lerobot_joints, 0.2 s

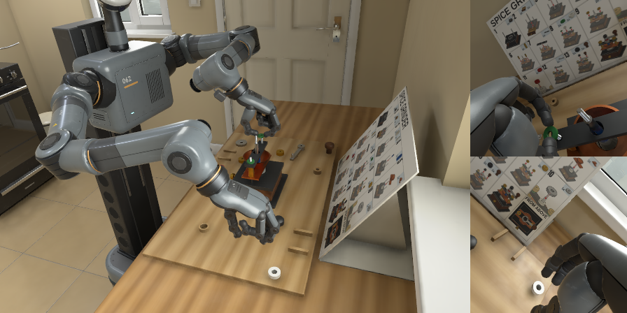R joints 57 59 -37 75 74 -66 1, 728 -337 112, 1 -1 -100, 94 34 1, 38, tips 17 20 124, 26 74 124, 6 74 124, -13 40 67. L joints 94 35 -77 101 64 -101 112, 590 -26 153, 1 0 -100, -86 -50 0, 6, tips 18 -29 108, 25 -59 109, 6 -45 65, -13 -42 58. Torso joints 584. Base. Camera 1003 -778 610, -48 71 -52, 85 53 -7
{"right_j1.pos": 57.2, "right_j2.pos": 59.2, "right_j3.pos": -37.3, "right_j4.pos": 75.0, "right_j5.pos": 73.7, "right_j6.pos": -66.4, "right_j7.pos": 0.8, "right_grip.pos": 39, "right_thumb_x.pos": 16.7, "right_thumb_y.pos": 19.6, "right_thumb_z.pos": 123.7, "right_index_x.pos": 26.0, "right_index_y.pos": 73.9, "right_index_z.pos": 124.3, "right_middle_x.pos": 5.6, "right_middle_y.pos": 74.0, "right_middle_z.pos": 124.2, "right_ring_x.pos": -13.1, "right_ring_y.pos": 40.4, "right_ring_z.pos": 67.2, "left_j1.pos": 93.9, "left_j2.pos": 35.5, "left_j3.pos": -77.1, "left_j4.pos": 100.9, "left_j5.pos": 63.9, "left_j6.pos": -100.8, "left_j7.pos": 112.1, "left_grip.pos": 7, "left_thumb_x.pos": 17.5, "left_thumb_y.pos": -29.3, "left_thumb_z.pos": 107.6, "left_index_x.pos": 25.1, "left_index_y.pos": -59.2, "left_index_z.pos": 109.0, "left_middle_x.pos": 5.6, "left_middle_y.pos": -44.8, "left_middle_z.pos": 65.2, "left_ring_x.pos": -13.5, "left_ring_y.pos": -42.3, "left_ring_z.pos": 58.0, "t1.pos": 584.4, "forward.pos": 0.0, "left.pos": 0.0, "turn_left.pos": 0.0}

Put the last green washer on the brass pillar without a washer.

{"right_j1.pos": 57.3, "right_j2.pos": 59.1, "right_j3.pos": -37.3, "right_j4.pos": 75.0, "right_j5.pos": 73.7, "right_j6.pos": -66.4, "right_j7.pos": 0.8, "right_grip.pos": 39, "right_thumb_x.pos": 16.8, "right_thumb_y.pos": 19.7, "right_thumb_z.pos": 123.7, "right_index_x.pos": 25.9, "right_index_y.pos": 73.6, "right_index_z.pos": 124.1, "right_middle_x.pos": 5.6, "right_middle_y.pos": 73.7, "right_middle_z.pos": 124.4, "right_ring_x.pos": -13.1, "right_ring_y.pos": 40.4, "right_ring_z.pos": 67.5, "left_j1.pos": 93.5, "left_j2.pos": 35.0, "left_j3.pos": -76.0, "left_j4.pos": 98.5, "left_j5.pos": 66.2, "left_j6.pos": -100.4, "left_j7.pos": 110.0, "left_grip.pos": 0, "left_thumb_x.pos": 18.2, "left_thumb_y.pos": -33.5, "left_thumb_z.pos": 106.1, "left_index_x.pos": 25.1, "left_index_y.pos": -54.8, "left_index_z.pos": 106.9, "left_middle_x.pos": 5.6, "left_middle_y.pos": -44.8, "left_middle_z.pos": 65.1, "left_ring_x.pos": -13.4, "left_ring_y.pos": -42.3, "left_ring_z.pos": 57.9, "t1.pos": 584.4, "forward.pos": 0.0, "left.pos": 0.0, "turn_left.pos": 0.0}
